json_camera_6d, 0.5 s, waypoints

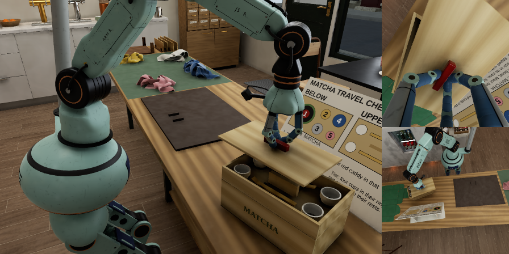R 223 36 740, 1 89 46, 78 -29 55, 9, tips 0 -17 145, 5 9 141, -5 9 142. Base. Camera 583, -2 -88 -47
{"arm": {"position": [0.223, 0.036, 0.740], "rotation": [-0.620, -0.356, 0.699, 0.784, -0.288, 0.549], "gripper": 0.009, "thumb": [0.000, -0.017, 0.145], "index": [0.005, 0.009, 0.141], "middle": [-0.005, 0.009, 0.142]}, "base": [0.000, 0.000, 0.000]}

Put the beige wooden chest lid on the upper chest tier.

{"arm": {"position": [0.231, 0.088, 0.694], "rotation": [-0.646, -0.336, 0.686, 0.763, -0.297, 0.574], "gripper": 0.019, "thumb": [0.000, 0.012, 0.126], "index": [-0.017, -0.010, 0.120], "middle": [0.018, -0.010, 0.119]}, "base": [0.000, 0.000, 0.000]}
